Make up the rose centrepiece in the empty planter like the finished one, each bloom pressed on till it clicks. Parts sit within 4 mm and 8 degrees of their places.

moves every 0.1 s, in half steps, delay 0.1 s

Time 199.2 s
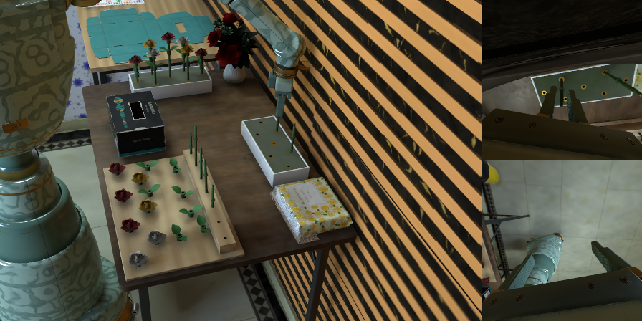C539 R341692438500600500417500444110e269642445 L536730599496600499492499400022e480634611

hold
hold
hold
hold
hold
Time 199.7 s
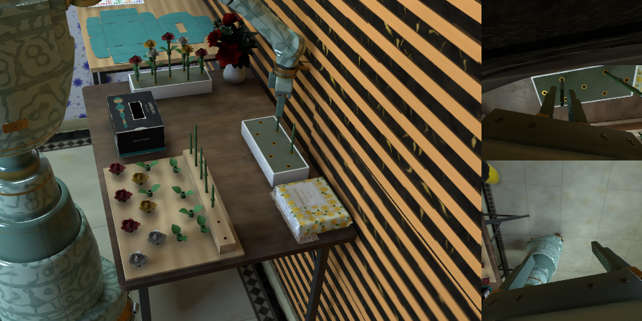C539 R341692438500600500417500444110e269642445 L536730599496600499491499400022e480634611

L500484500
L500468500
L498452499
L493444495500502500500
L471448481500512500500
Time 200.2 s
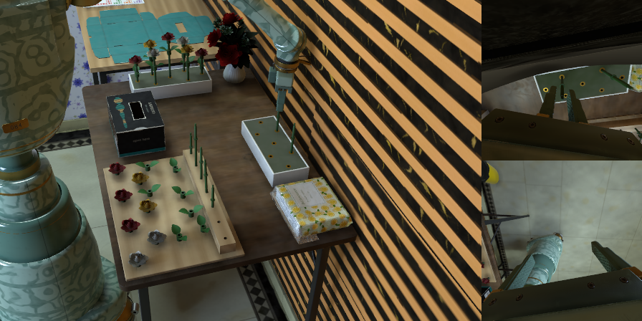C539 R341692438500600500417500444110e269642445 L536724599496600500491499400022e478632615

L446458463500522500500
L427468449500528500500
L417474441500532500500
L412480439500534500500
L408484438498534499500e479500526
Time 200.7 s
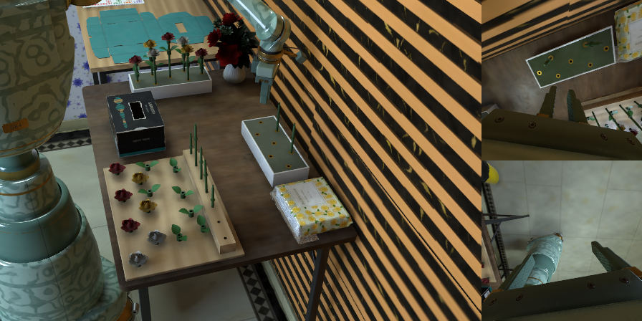C539 R341692438500600500417500444110e269642445 L522713589497600501472500404022e470628627

L408486438497534501500e485502518
L408488438499534502500e493500506
L409490436499534502500e503498499
L408492438499534502500e507500492
L410494439497532501500e514502484
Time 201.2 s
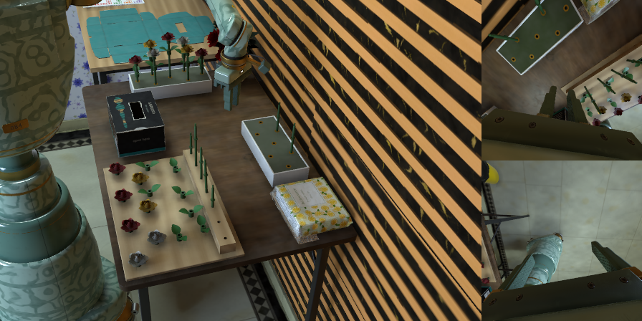C539 R341692438500600500417500444110e270643445 L498709572499600501444500417022e467628631

L411500441498532499500
L428504452498526499500
L449506464499518502500
L473506481499510502500
L489502494
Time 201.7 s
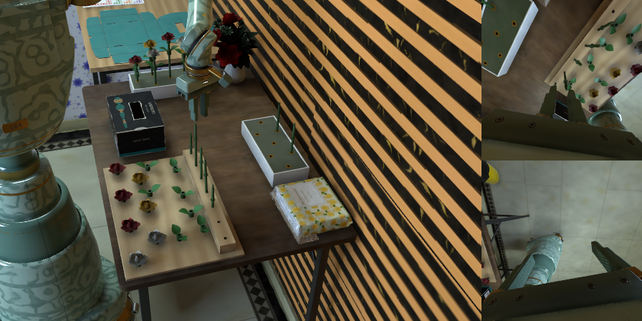C539 R341692437500600500417500444110e270642445 L478709558500600500425500434022e471628625

hold
hold
L502520501
L502540501
L499548502
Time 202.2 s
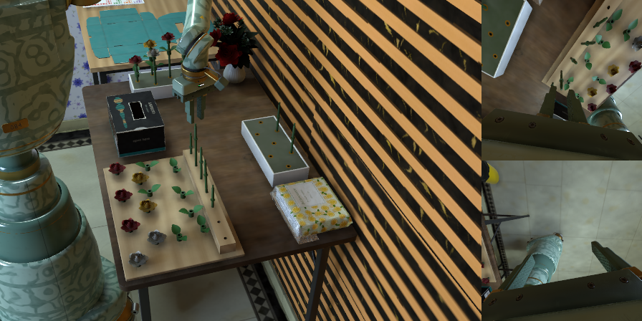C539 R341692438500600500417500444110e269642445 L477711557500600500424500435022e472629624

L499546502
L499536502
L500522500
L499510502
L500504500
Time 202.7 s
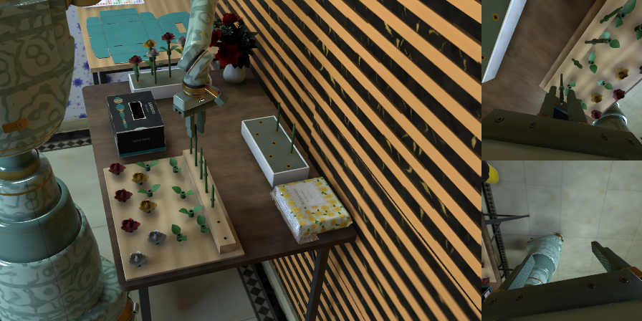C539 R341692438500600500417500444110e269642445 L477722557500600500424500435022e475630620

hold
hold
L497500501500500500478
hold
L500498500
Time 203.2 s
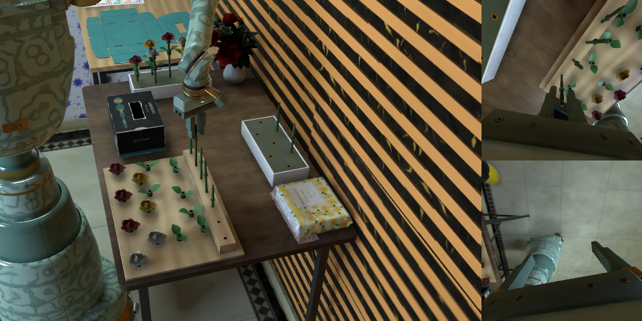C539 R341692438500600500417500444110e269642445 L477723557500600500424500435008e475630620

hold
hold
hold
L499486502
L499468502
L500452500
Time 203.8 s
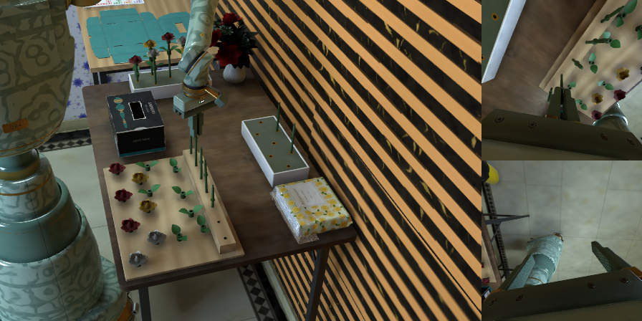C539 R341692438500600500417500444110e269642445 L477721557500600500424500435006e475630620

L504444501500502500500
L530448511502514501500
L560460522500526500500e483498523
L582474533499534502500e485500524
L594482539500538500500e490502515
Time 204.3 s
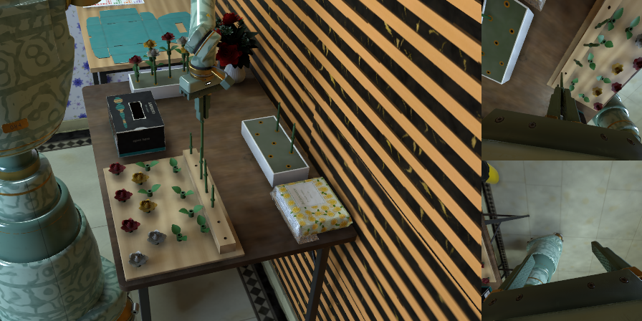C539 R341692438500600500417500444110e269643445 L482709559500600500419500441006e471628626

L599488539500540500500e499500504
L598496541500538500500e506502496
L601500540499538497500e509502486
L601502540499540497500e511502481
L600506541501540498500e519502471
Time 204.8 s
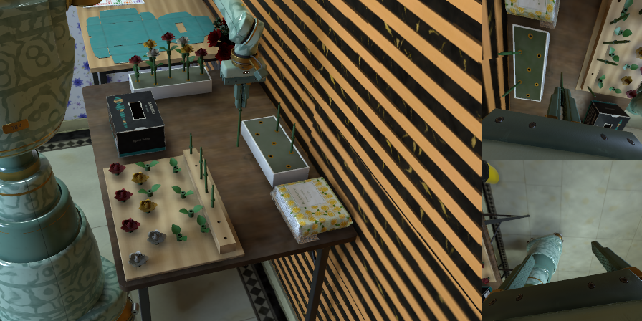C539 R341692438500600500417500444110e269643445 L509706570498600500403498475006e470628627

L596510540501538498500e524504464
L582510533501532496500
L561510525501524496500
L534506513501514498500
L511502504
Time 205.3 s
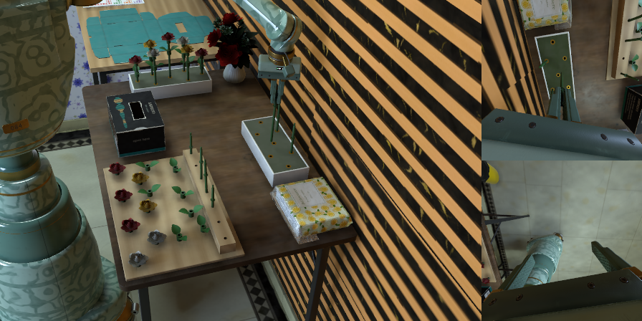C539 R341692438500600500417500444110e269643445 L531708579499600500400499505006e476629619

hold
hold
hold
L498506512
L495512519
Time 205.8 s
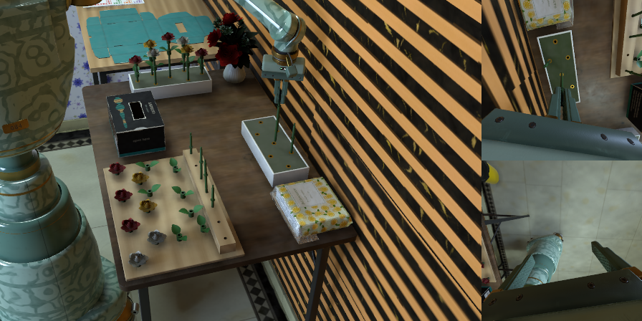C539 R341692438500600500417500444110e269643445 L534708580499600500400499509006e476629617

L497512514
L499510504
L500514500
L500516500
L499510502501500498500
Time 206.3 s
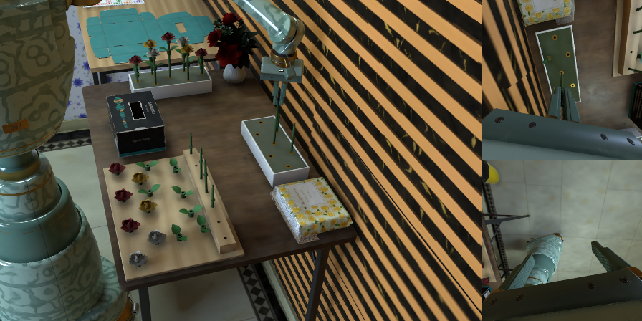C539 R341692438500600500417500444110e269643445 L533712583499600500400499509006e476630618

hold
hold
hold
L500514500
L500530500
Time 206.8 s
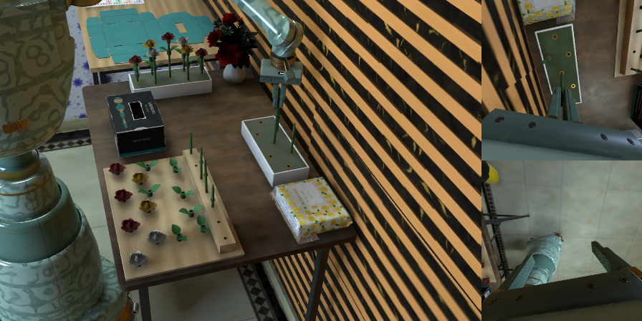C539 R341692438500600500417500444110e269643445 L533713583500600501400500509006e476630618

L500534500
L500530500
L500518500
L499508502500500500516
hold
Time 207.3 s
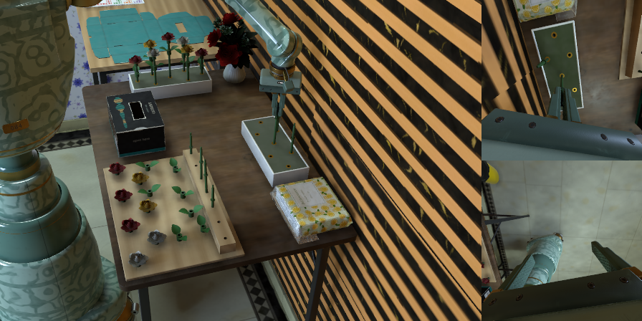C539 R341692438500600500417500444110e269643445 L533721583500600501400500509006e478631615

hold
hold
hold
L500500500
hold
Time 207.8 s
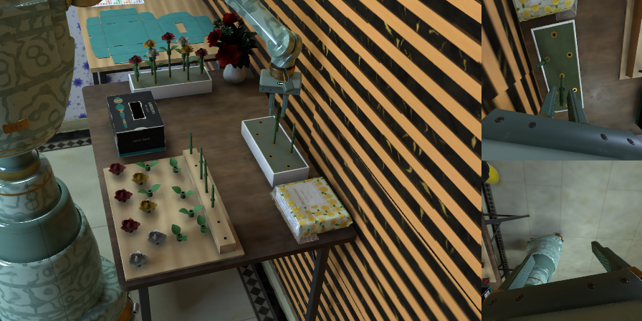C539 R341692438500600500417500444110e269643445 L533721583500600501400500509022e478631614

hold
hold
L498484499
L498468499
L500452500
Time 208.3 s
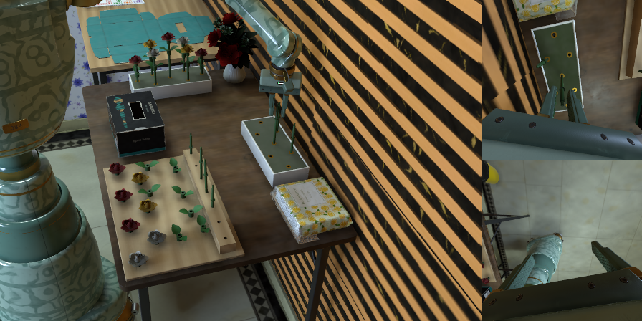C539 R341692438500600500417500444110e269643445 L533720583500600501400500509022e478631615

L496446500
L480450497
L460462494
L435484486
Re500498500 L415506483e469502542
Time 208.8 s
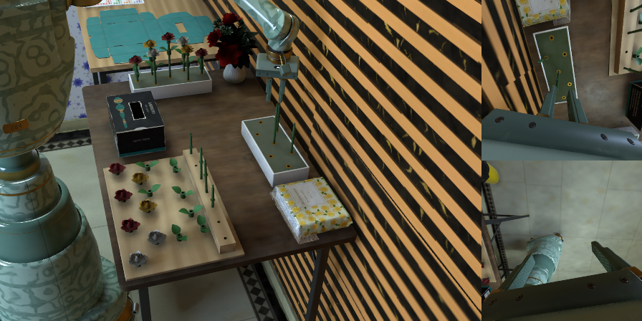C539 R341692438500600500417500444110e269643445 L529708582500600501400500509022e473629622

L404522483e471506538
L403532481
L404538483
L406540484
L406542482
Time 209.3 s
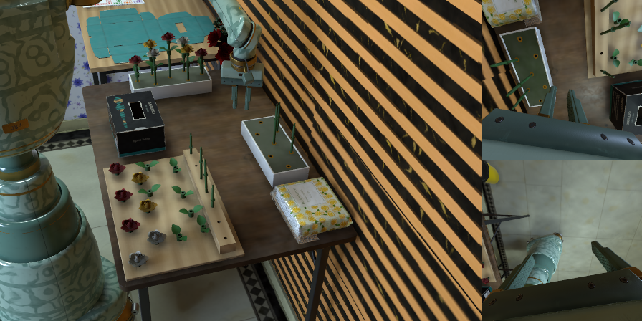C539 R341692438500600500417500444110e269642445 L505714577501600501400501509022e467629631

L406542482
L408540483e503506497
L412538484
L428528488
L446518491
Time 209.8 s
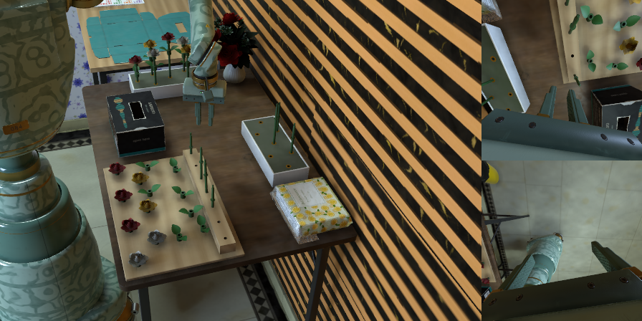C539 R341692438500600500417500444110e269643445 L480725572501600501400500509022e467629631

L470510495499500502500
hold
hold
hold
hold
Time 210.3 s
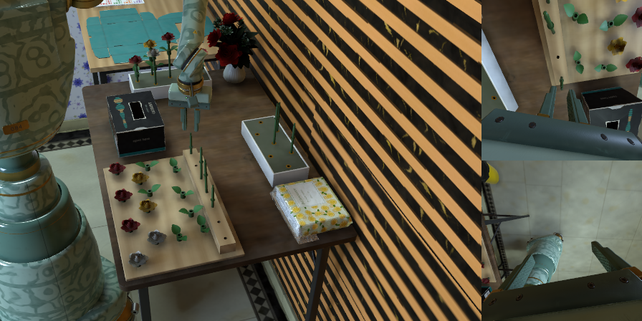C539 R341692438500600500417500444110e269643445 L473727571500600500400500509022e468629629

L499518502
L501538503
L501548503e526504465
L500544500
L498534499
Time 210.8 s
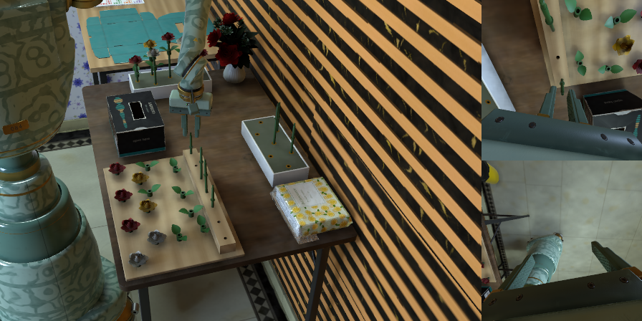C539 R341692438500600500417500444110e269643445 L473734571500600500400500509022e472630625

L499522502
L500510500
L500504500
hold
hold
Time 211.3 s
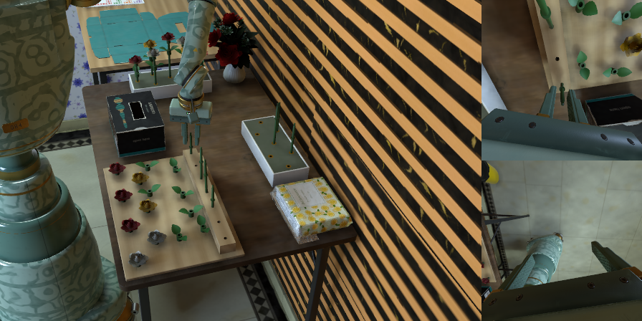C539 R341692438500600500417500444110e269642445 L473740571499600500400499509022e475632620

L500500500500498500478
hold
hold
hold
hold
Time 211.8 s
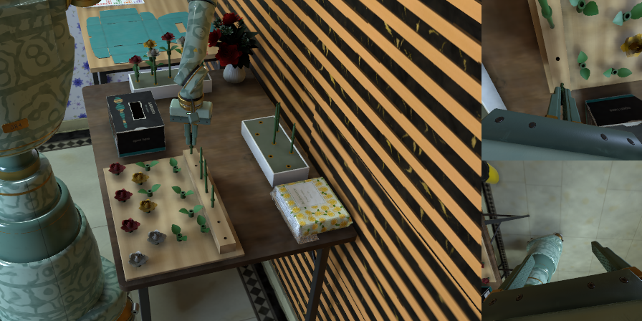C539 R341692438500600500417500444110e269642445 L473740571499600500400499508006e475632620

hold
L500484500
L500468500
L498452499
L503444499500502500500
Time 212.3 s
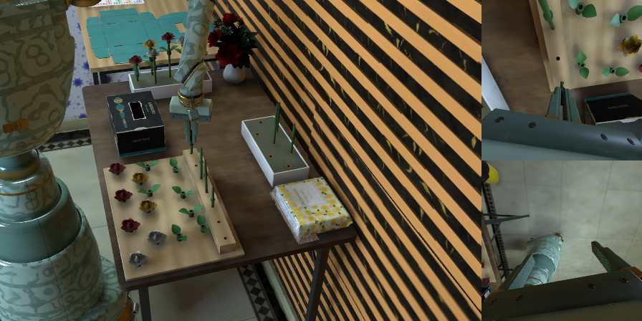C539 R341692438500600500417500444110e269642445 L473737571500600500400500508006e473631622

L529450492500506500500
L559462486500510500500
L584474480500514500500
L597482474498516499500
L602488474498518499500
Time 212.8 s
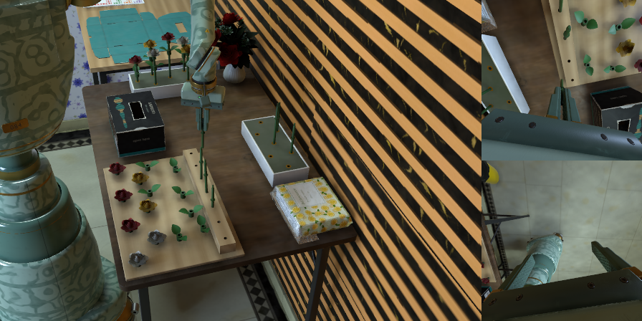C539 R341692438500600500417500444110e269642445 L484725568499600500401499515006e471628626

L602492474499518497500
L602496474499516497500
L602498474501516498500
L603500474501516498500
L603504476499516497500
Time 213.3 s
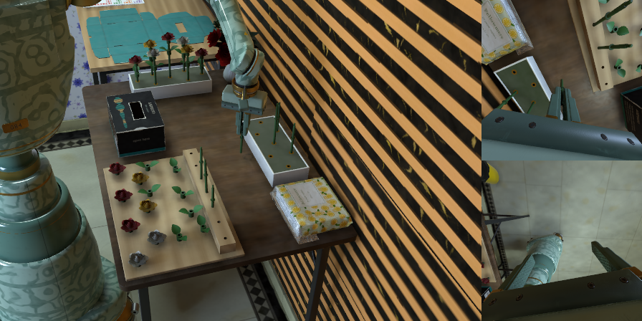C539 R341692438500600500417500444110e269642445 L511723561499600500405499530006e478631614

L601508476499516497500
L598508477499516497500
L582510481501514498500
L558508487501510498500
L530506494
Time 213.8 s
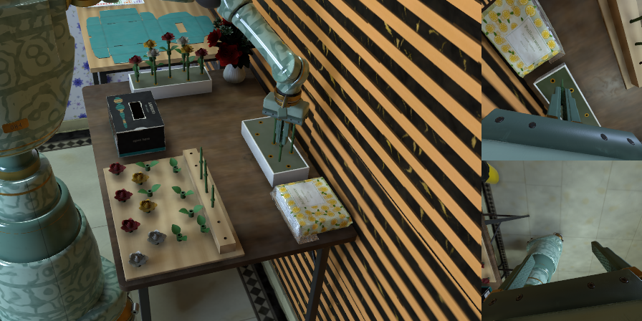C539 R341692438500600500417500444110e269642445 L537725555499600499410499544006e485637594

L511502500501502498500
hold
hold
hold
hold
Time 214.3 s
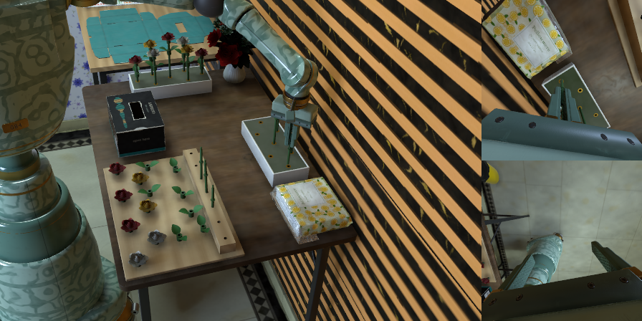C539 R341692438500600500417500444110e269642445 L541726554499600499411500546006e485640589

L503504510501500498500
L504510517
L503514514
L502512505
L500514500
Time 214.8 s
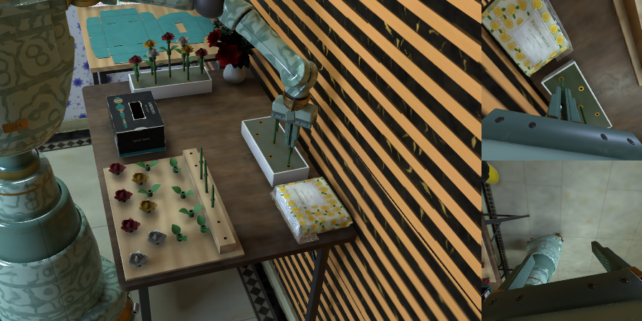C539 R341692438500600500417500444110e269642445 L541728556500600499411500546006e485640589

L500514500
L500510500
hold
hold
hold
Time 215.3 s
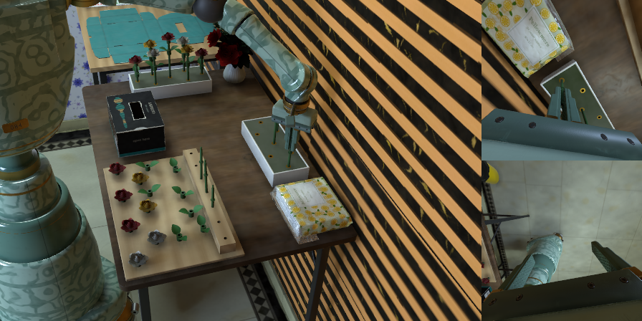C539 R341692438500600500417500444110e269642445 L542731556500600499411500546006e485642587

hold
L500514500
L500528500e499514480
L500534500e498518476
L500530500
L500520500
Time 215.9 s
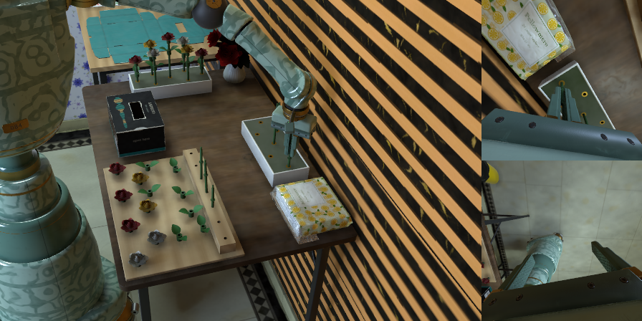C539 R341692438500600500417500444110e269642445 L542737556500600499411500546006e485645584

L499508502501500498516
L500502500
L500500500500500500500
L500500500
hold
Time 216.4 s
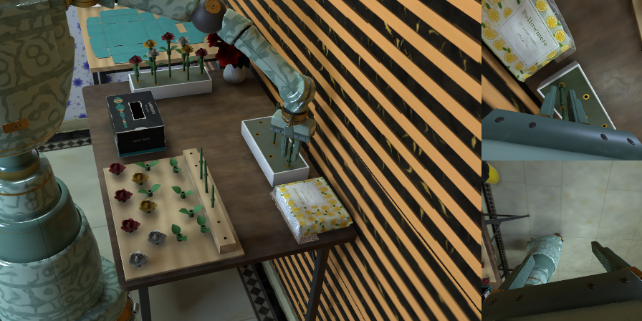C539 R341692438500600500417500444110e269642445 L542739556500600500411500546022e484647582

hold
hold
hold
hold
hold
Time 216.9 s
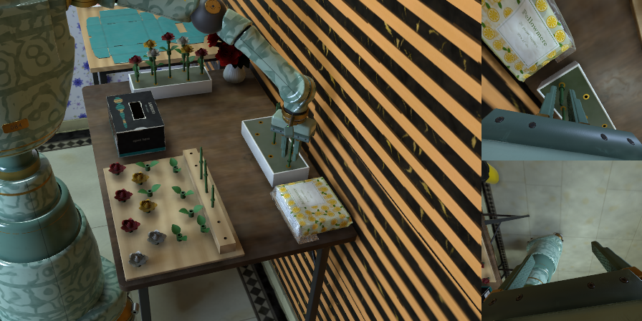C539 R341692438500600500417500444110e269642445 L542739556500600500411500546022e484647582

hold
L500484500
L500468500
L498452499
L494444498
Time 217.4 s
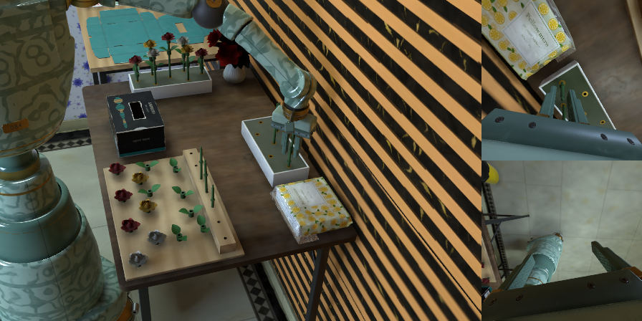C539 R341692438500600500417500444110e269642445 L542734556500600500411500546022e485645584

L477448483500494500500
L453458465499488502500
L435470452499486502500
L425480442500484500500
L422486439502484501500e501482503
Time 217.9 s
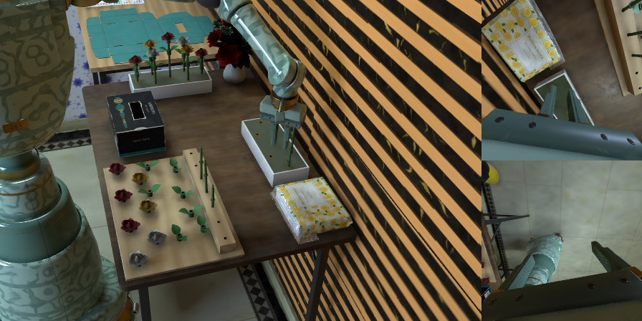C539 R341692438500600500417500444110e269642445 L531723548501600499408501538022e485636594

L421492438501484503500e504488489
L419496438499482502500e504492484
L419500438499482502500
L421506438499484502500
L422510439501484503500
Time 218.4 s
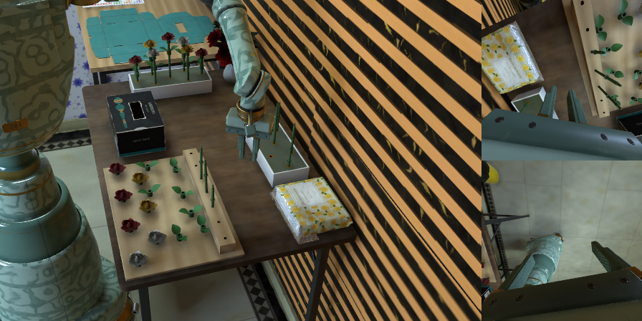C539 R341692438500600500417500444110e269642445 L510722531501600500403501523022e485633592

L422516439502482501500
L427520443500484500500
L441522457499488502500
L460520470499490502500
L480512484
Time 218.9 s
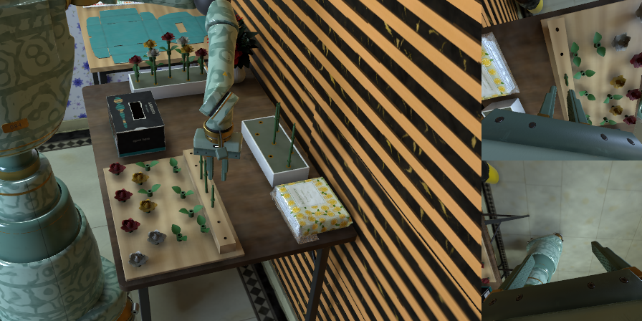C539 R341692437500600500417500444110e269642445 L492727517500600500400500510022e486635580

L493504495
hold
hold
hold
L499518502e500500494
L499536504
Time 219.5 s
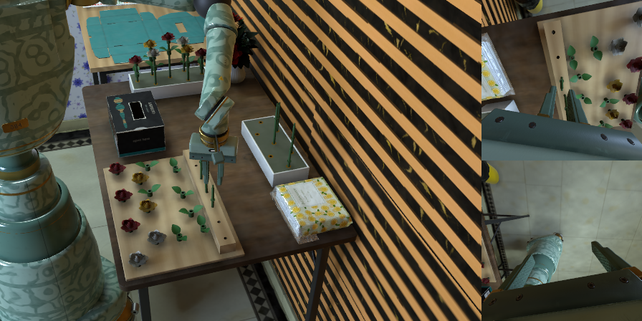C539 R341692438500600500417500444110e269642445 L490728515500600500400500509022e486636578

L499544502
L499542502
L502532501
L500520500
L500510500
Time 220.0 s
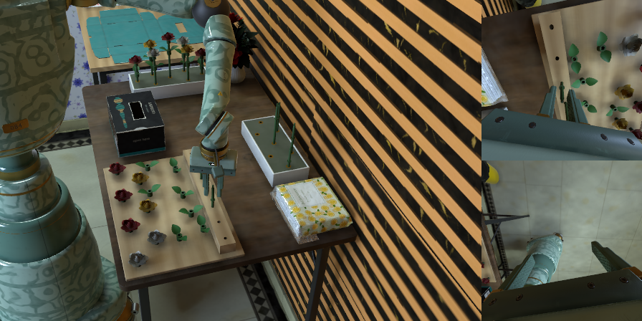C539 R341692438500600500417500444110e269642445 L490738516500600500400500509022e486640574

L500504500
hold
hold
L499500502500500500478
hold
hold
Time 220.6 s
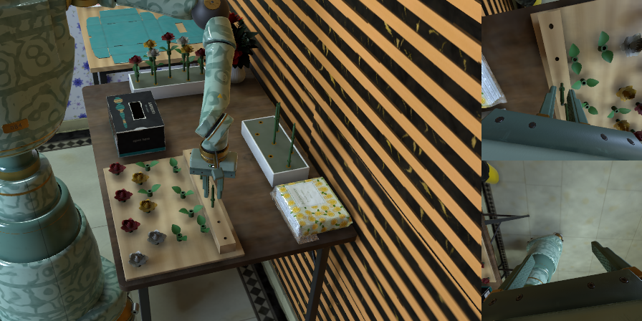C539 R341692438500600500417500444110e269642445 L490740516500600500400500509020e485641574

L500498500
hold
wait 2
L500484500
L500468500
L499452502
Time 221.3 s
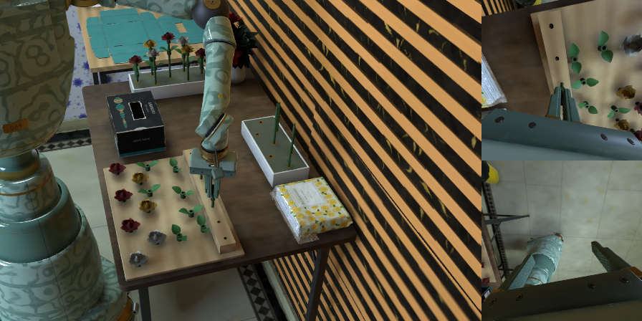C539 R341692438500600500417500444110e269642445 L490738516500600500400500509006e486641574

L500444506
L509442527
L518446554500500500500
L528456581
L535468596
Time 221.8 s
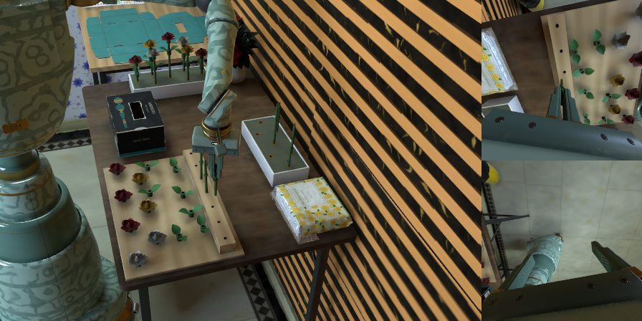C539 R341692437500600501417500444110e269642445 L492724521500600500400500509006e486634585

L536480603
L536486603
L538490604500500500500
L538494604
L537498606
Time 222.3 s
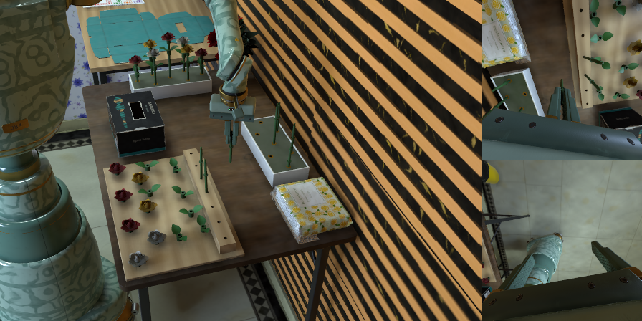C539 R341692438500600500417500444110e269642445 L502719548500600499400500509006e480631610

L537502606
L540504605
L540506605500500500500e466498545
L538508604e470502540
Re500502500 L536512603e475504531
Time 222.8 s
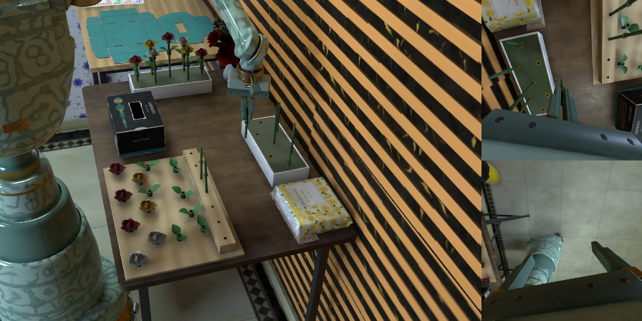C539 R341692438500600500417500444110e269643445 L513719577500600499400500509006e471629625

L536518603
L536522599
L529522583
L523518558
L512510530501500498500
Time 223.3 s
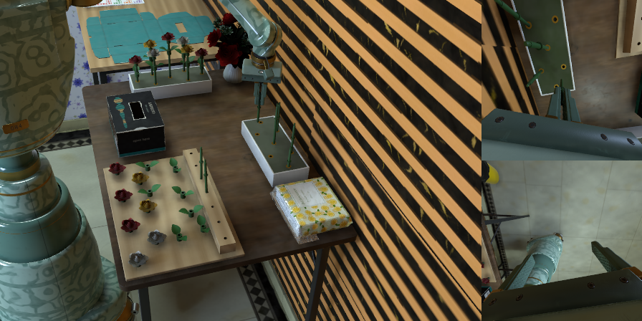C539 R341692438500600500417500444110e269643445 L522725603499600499400499509006e467630630

hold
L499498502
hold
L499500502
L501506509
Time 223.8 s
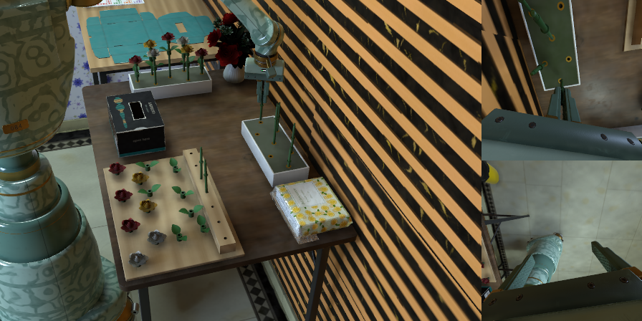C539 R341692438500600500417500444110e269643445 L523726607500600499400500509006e468630630

L503510516
L502512511
L500512504
L500514500
L500514500
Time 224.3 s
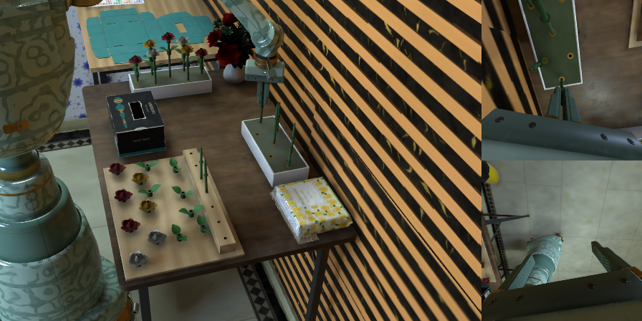C539 R341692438500600500417500444110e270643445 L524729609500600499400500509006e468630629

L500510500
hold
hold
hold
hold
L500514500e512496485
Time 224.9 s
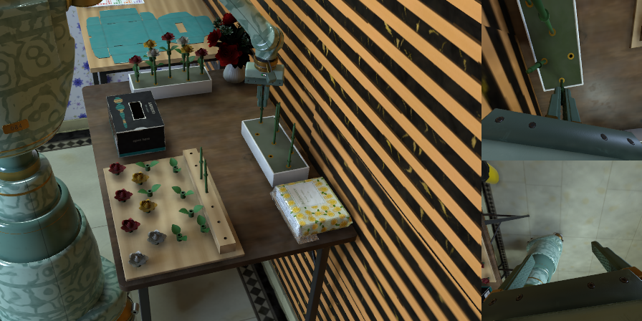C539 R341692438500600500417500444110e270643445 L524731609500600499400500509006e470631627

L499528502e520498475
L501534503e521504472
L502532501e518508475
L500520500
L500508500501500498516
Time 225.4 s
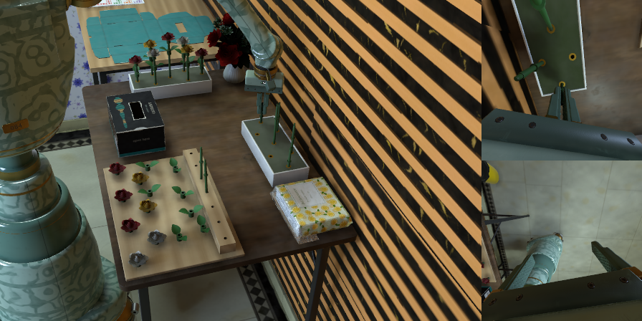C539 R341692438500600500417500444110e270643445 L524738609499600499400499509006e474631622

hold
hold
hold
hold
hold
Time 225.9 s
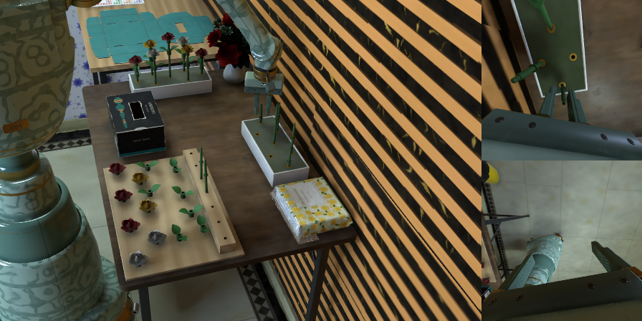C539 R341692438500600500417500444110e269643445 L524739609500600499400500509022e474632621

L500484500
L500468500
L497454501
L495446496
L482450474
